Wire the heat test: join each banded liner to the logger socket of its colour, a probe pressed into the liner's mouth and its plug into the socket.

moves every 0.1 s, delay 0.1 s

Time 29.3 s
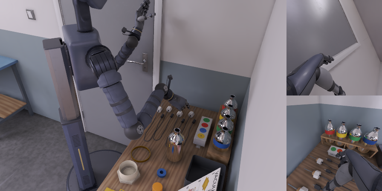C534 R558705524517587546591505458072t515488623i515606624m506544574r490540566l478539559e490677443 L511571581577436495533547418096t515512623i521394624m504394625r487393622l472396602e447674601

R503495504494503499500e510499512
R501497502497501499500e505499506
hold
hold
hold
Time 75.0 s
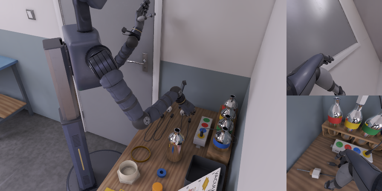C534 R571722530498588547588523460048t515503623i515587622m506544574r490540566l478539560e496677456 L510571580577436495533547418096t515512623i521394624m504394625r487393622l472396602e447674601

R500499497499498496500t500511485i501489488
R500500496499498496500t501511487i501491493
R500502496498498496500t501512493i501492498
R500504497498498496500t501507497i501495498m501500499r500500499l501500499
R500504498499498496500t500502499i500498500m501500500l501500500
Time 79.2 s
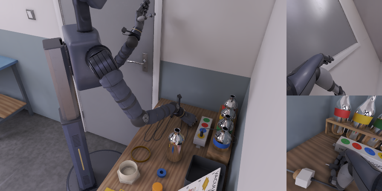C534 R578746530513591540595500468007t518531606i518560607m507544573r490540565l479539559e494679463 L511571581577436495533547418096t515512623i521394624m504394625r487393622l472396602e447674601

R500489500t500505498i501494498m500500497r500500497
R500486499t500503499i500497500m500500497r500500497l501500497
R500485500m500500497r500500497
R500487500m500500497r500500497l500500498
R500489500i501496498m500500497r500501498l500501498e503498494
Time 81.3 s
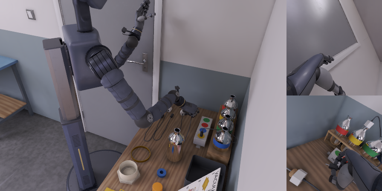C534 R578726524516598508598486486006t517532607i518560608m507545565r490542557l479541552e500675457 L511571580577436495533547418096t515512623i521394624m504394625r487393622l472396602e447674601

R501483492483492497500e513491496
R502485491483493497500
R502486490483493497500
R502487491483492497500
R503489491483492497500
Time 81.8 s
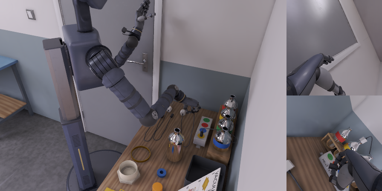C534 R579718518522595480598479506006t517532607i518560608m507545565r490542557l479541552e506670455 L511571581577436495533547418096t515512623i521394624m504394625r487393622l472396602e447674601

R503491491483493496500t501503497i500497499r500501500
R503493490483493496500
R504494490483492497500
R504495490483492497500
R504497490483492497500
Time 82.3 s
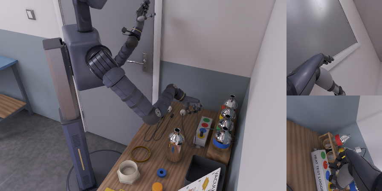C534 R582713512532583455594478527005t519532606i518560608m507545565r490543558l479541552e509667454 L511571581577436495533547418096t515512623i521394624m504394625r487393622l472396602e447674601

R505498490483493497500e507493498
R506500489483493496500e507493498
R506502489483492496500
R506503489483492497500
R508505486483493497500
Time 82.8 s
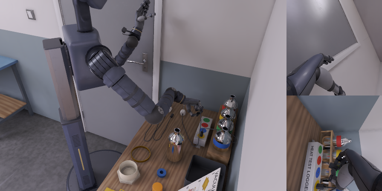C534 R585713505545563436587485546005t519532606i518560608m507545565r490543558l479541552e512665452 L511571581577436495533547418096t515512623i521394624m504394625r487393622l472396602e447674601

R509506484483493497500
R509507484484493497500
R508508486485493497500
R509511485490495498500
R509514485495497499500
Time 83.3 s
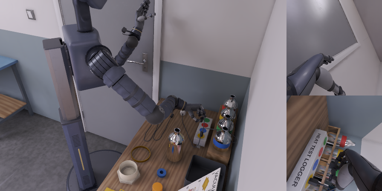C534 R591717495556541428580496559005t519533606i518560608m507545565r490543558l479541552e513664450 L511571581577436495533547418096t515512623i521394624m504394625r487393622l472396602e447674601

R507516488
R505515493
R502509497500500500500
hold
Rt499502498i501496498
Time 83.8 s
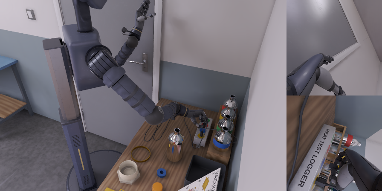C534 R593722493556540428580496560005t519533606i518560608m507545565r490543558l479541552e512664451 L511571581577436495533547418096t515512623i521394624m504394625r487393622l472396602e447674601

hold
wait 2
R500500500
hold
hold
R500503500498500501500
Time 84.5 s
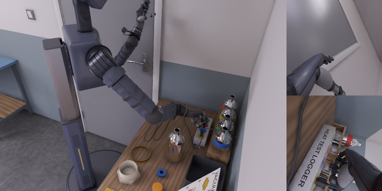C534 R593722493556540428580496560005t518533606i518560608m507545565r490543558l479541552e512664451 L511571581577436495533547418096t515512623i521394624m504394625r487393622l472396602e447674601

R500506500497500502500
R500506501
R500505501
R500505500
R500505500
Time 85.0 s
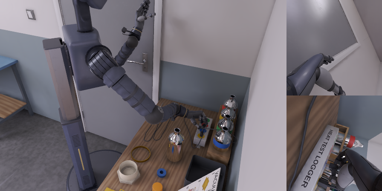C534 R593725493556539427580499560005t518533606i518560608m507545565r490543558l479541552e511665453 L511571581577436495533547418096t515512623i521394624m504394625r487393622l472396602e447674601

R499505500
R499504500
Rt500502499i501495498
Ri501494498m500500499r500500499l500500499
Rt500504498i501493497
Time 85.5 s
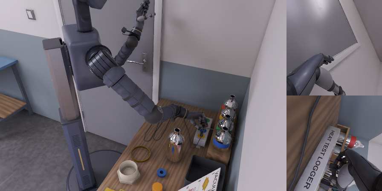C534 R593726493556539427580499560005t517533606i519560607m507545565r490542557l479541552e511666454 L510571581577436495533547418096t515512623i521394624m504394625r487393622l472396602e447674601

Rm500500498
Rt501506497i501492497l500501499
Rt501507496r499501499
hold
hold
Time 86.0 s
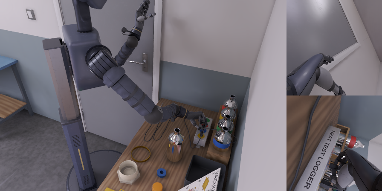C534 R593726493556539427580499560004t517533606i518559607m507545563r490543556l478542551e511666454 L510571581577436495533547418096t515512623i521394624m504394625r487393622l472396602e447674601

R500502499t502513493i503486492m500500501r500500501l501499501
R499504499t503522486i505478485
R498506498t504525483i506476482
R497508498t504526483i506475483r500500499
R496510498i506475482m500500499l500501499
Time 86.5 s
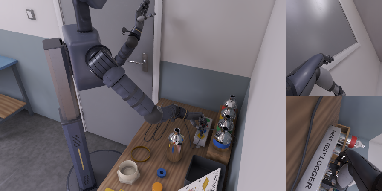C534 R593728492556539427580499560003t517534605i518559607m507545564r490543557l478541552e511666454 L510571581577436495533547418096t515512623i521394624m504394625r487393622l472396602e447674601

R495512497
R494513497i506474481
R493515496e498502502
R492517496
R491518495
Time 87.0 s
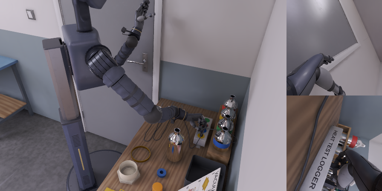C534 R592729492556539427580497560001t514538604i518562608m507545562r490543556l478542551e511666455 L510571581577436495533547418096t515512623i521394624m504394625r487393622l472396602e447674601

R491518495
R491516496
R493511497
R496505499
R498501500
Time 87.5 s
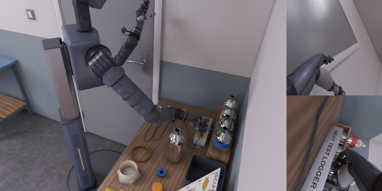C534 R592729491555539427580498560000t515538604i518562608m507545562r490543556l478542551e511666454 L510572581577436495533547418096t515512623i521394624m504394625r487393622l472396602e447674601

R498500501
R498500501
R498500501
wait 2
R498501501t502512493i503484492
Rt499500500i500499500
R498502502t500499500i500501500
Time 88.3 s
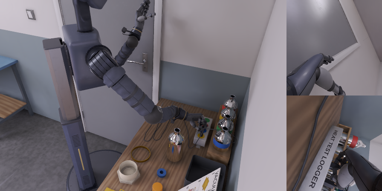C534 R592729492556539427580499560002t516537605i518562609m507545562r490543556l478542551e511666454 L511571580577436495533547418096t515512623i521394624m504394625r487393622l472396602e447674601

Rt500498500i499502499
Rt501497500i500502499
R499500502t500491501i499506499m500499503r500499502l500499501
R496496505t500489501i499510499m500499507r500498504l501497503
R492492509t500490501i499507499m500499508r500499503l500499503
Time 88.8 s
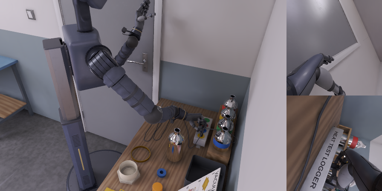C534 R591729493556539427580499560014t516528605i517570608m507544566r490542558l478541552e511666455 L511571580577436495533547418096t515512623i521394624m504394625r487393622l472396602e447674601

R489487513i500502500m500500506r500499506l500500504
R487483516t501497501m500500505l501499505
R488479515r500499505l500500503
R490478513i500499500r500500502l500500502
R493480510r500500502l500500502e505496499
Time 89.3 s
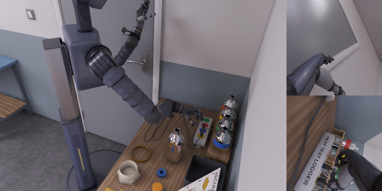C534 R585720501556539427580499560021t517522607i517572608m507543574r490540565l478540558e511666454 L511571581577436495533547418096t515512623i521394624m504394625r487393622l472396602e447674601

R494484508l501500501e505496500
R497491504
R499497501l501499501
Rl500499501
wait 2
Rt500498504i500503506m499500505r500500501
Rt501490513i500514515m499501521r500498512l501499504
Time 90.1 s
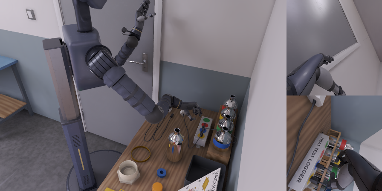C534 R584715503556539427580499560021t517522607i517572608m507543574r490540566l478539560e512665453 L511571580577436495533547418096t515512623i521394624m504394625r487393622l472396602e447674601

Rt500478517i501526516m498529544r498509538l501500525
Rt499471511i504528508m498555544r495543553l497524546
Rt500478503i505517501m499552526r496567539l492559539
Rt498489499m500534507r498550516l492562515
Rt499495499m500516500r502527500l496536497
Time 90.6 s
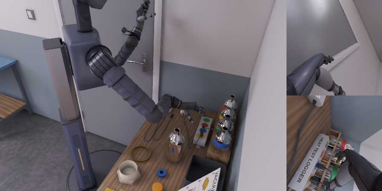C534 R584715503556539427580499560096t517490623i521605624m504598626r486597623l472590609e512665453 L511571580577436495533547418096t515512623i521394624m504394625r487393622l472396602e447674601

Rr502510498l500514493
hold
hold
hold
Rl499504498
hold
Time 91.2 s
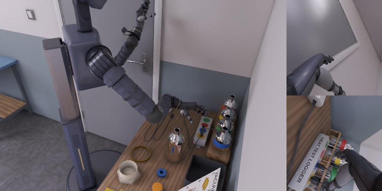C534 R584715503556539427580499560096t516488623i521605624m504606625r488607621l473601604e512665453 L511571581577436495533547418096t515512623i521394624m504394625r487393622l472396602e447674601

hold
R499498503504500500500t499510502i500493501m500496500r500495500l500496502
R497497506508501501500t499517502i500484501m500488500r500487500l500491505
R495495508512502502500t500516501r500487500
R494493510515502503500t500511500i500489500m500488500r500487500l500493503
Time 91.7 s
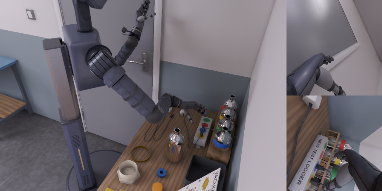C534 R582714505554548431581494559076t515503625i521591625m504596625r488595621l472596606e511665453 L511571581577436495533547418096t515512623i521394624m504394625r487393622l472396602e447674601

R494493511517502503500t500510500i500489500m500488500r500487500l501492503
R494494511518502503500t500506500i500495500m500488500r500488500l501490502
R494495511519502503500t500505500i500495500m500495500r500495500
R494495511519502503500t500503500m500495500r500497500l500495500
R493496510518502502500t500510499i500493499m500498499e497501493
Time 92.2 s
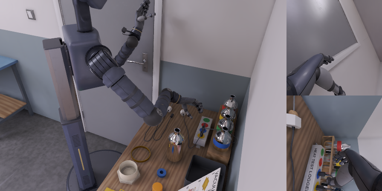C534 R579712512549571449584479551055t515512625i521581625m504583626r488582621l473584609e509666449 L511571581577436495533547418096t515512623i521394624m504394625r487393622l472396602e447674601

R494496511518502502500t500501500i500499500m500497500
R494497511518503503500t501509499i500495500m500496500l500499500
R494499510518502503500t500496500i500502500m500499500
R494499510519502503500i500502500
R494500510519502503500
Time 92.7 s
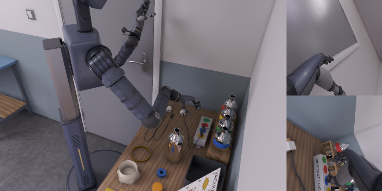C534 R576712518544585472586469540046t515517624i521578625m504579625r488581621l473582609e506668445 L511571581577436495533547418096t515512623i521394624m504394625r487393622l472396602e447674601

R492501513518502503500m500501500
R490504516518502503500
R489507521518502503500e491508504
R487510524518502503500e490510507
R487512524518502502500e487512509
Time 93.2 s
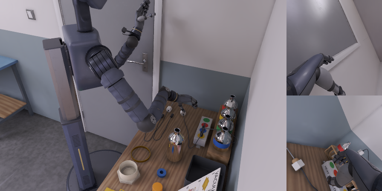C534 R571714528538592501590462524052t515514624i521580625m504580625r488581621l473582609e501672446 L511571580577436495533547418096t515512623i521394624m504394625r487393622l472396602e447674601

R488514522517502502500e485512509
R490514519515502502500
R491514515512502502500
R493511511509501502500
R495507509506501501500
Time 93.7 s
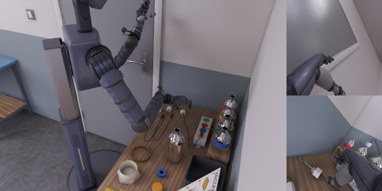C534 R565721540535590525592461510052t515514624i521580625m504580625r488581621l473582609e494678451 L510571581577436495533547418096t515512623i521394624m504394625r487393622l472396602e447674601

R497504505503500500500
hold
hold
hold
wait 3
R503505505500504500500
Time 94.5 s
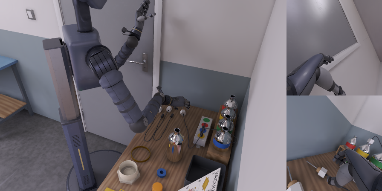C534 R564722542535589529592461508052t515514624i521580625m504580625r488581621l473582609e493678452 L511571581577436495533547418096t515512623i521394624m504394625r487393622l472396602e447674601

R505510510500508500500
R506514513500510500500
R507517513500511500500
R506519510500508500500
R505520506
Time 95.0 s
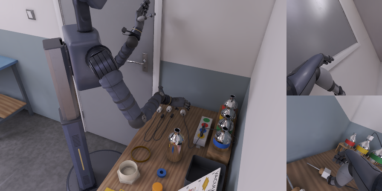C534 R568730547539589523592461493052t515514624i521580625m504580625r488581621l473582609e490681467 L511571581577436495533547418096t515512623i521394624m504394625r487393622l472396602e447674601

R504519502e502498510
R503516500e503498506
R502512500
R501508500
R500504500
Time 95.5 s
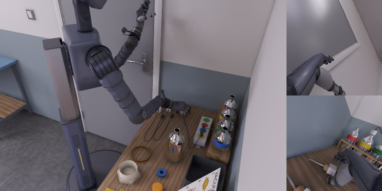C534 R569738548539589523592461493052t515514624i521580625m504580625r488581621l473582609e491680470 L511571580577436495533547418096t515512623i521394624m504394625r487393622l472396602e447674601

hold
hold
hold
R501504499t500504500i500496500m500496500r500496500l500496500
R501505499t500505500i500495500m500495500r500495500
Ri500495500r500495500l500496500
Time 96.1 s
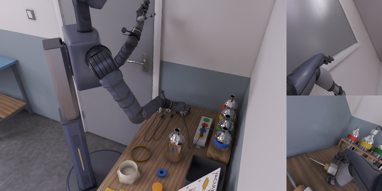C534 R569739548539589523592461493044t516518624i521577625m504577625r488578621l473579609e491680471 L510571580577436495533547418096t515512623i521394624m504394625r487393622l472396602e447674601

Rt499503500i500495500m500495500r500495500l500496500
Rt499503500i500495500m500496500r500495500l500496500
Ri500495500m500495500r500495500l500496500
Rt499502500i500495500m500496500r500495500l500495500
Rt499502500i500495500m500496500r500495500l500495500
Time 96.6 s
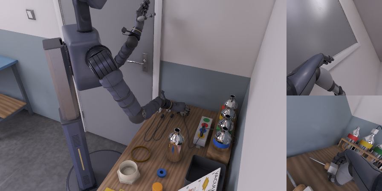C534 R569739548539589523592461493033t516523624i521570625m504571625r488571621l473574609e491680471 L510571581577436495533547418096t515512623i521394624m504394625r487393622l472396602e447674601

Rt499498500i500498500m500501500r500495500l500495500
R500501499t500513497i500493498m500497499l500495500
R500498499t502529491i499486495m500493497
R500494499t504539484i499479493m500489496
R500489500t503530490i499482495m500491497
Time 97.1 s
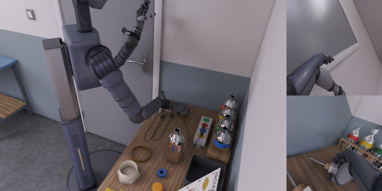C534 R569739548539589523592461493028t515526623i521568625m504570625r488565621l472567609e491680470 L511571581577436495533547418096t515512623i521394624m504394625r487393622l472396602e447674601

R499487500t503525492i500483495m501490497r500498500l500499500
R500486500t502524492i500482494
R500487500
R500488500
R500491500
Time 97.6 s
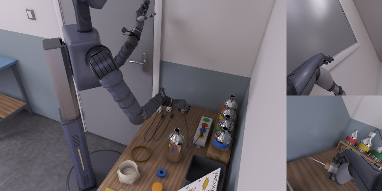C534 R569732548539589523592461493028t516527624i522568625m505570625r488563621l472566609e491680468 L511571581577436495533547418096t515512623i521394624m504394625r487393622l472396602e447674601

R500495500
hold
hold
hold
R501491495496499499500
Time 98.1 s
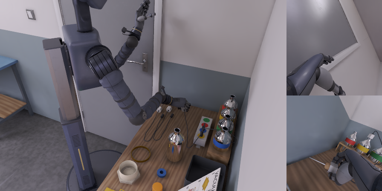C534 R569730548539589523592461493028t516527624i522568625m505570625r488563621l472566609e491680468 L511571581577436495533547418096t515512623i521394624m504394625r487393622l472396602e447674601

R502480490492498498500
R504469486488497497500e512493485
R505463482484497497500e516491484
R506459480482496496500t504527491i498482495m500489497e517490484
R505458480482496496500t504531488i498480493m500488496e517489484
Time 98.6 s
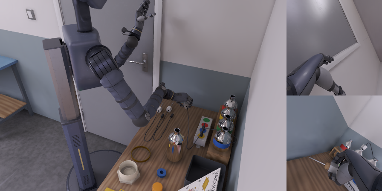C534 R572711537544590500589456510028t516527624i521569625m505570625r488563621l472566609e497677460 L511571581577436495533547418096t515512623i521394624m504394625r487393622l472396602e447674601

R505457479482496496500t504534486i499477493m500487496
R506457478481496497500t504536484i500476491m500487495
R506459477481496496500
R507462476481495496500t503533487i498478493m500488496
R507465474481495496500t502525491i498482494m500490496e518481482
